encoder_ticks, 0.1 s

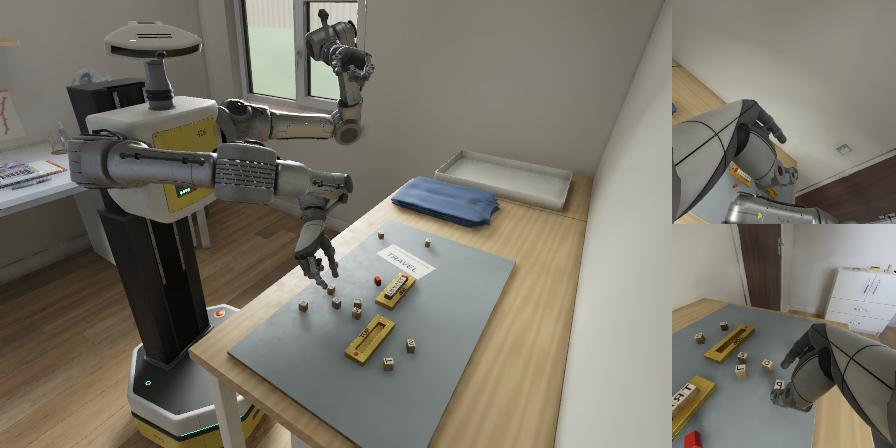R joints 97 22 -97 94 -106 108 18, 567 -54 57, 53 -8 -85, -14 -99 0, 21, tips 14 25 134, 17 77 135, 7 47 79, -11 44 71. L joints 61 55 9 119 -105 87 -71, 524 155 507, 27 -93 -24, -94 -30 13, 27, tips 14 -21 134, 16 -80 135, 7 -47 80, -11 -44 71. Torso joints 628. Base. Camera 863 -708 622, -34 80 -50, 91 41 2
3147,2304,940,3118,843,3275,2255,21,14,25,134,17,77,135,7,47,79,-11,44,71,2737,2671,2145,3402,856,3042,1243,27,14,-21,134,16,-80,135,7,-47,80,-11,-44,71,628,0,0,2048

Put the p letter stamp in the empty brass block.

3214,2351,878,3175,900,3217,2268,26,14,22,134,17,80,135,7,47,80,-11,44,71,2741,2676,2104,3457,803,3066,1300,27,14,-21,135,16,-81,135,7,-46,80,-11,-44,72,628,0,0,2048
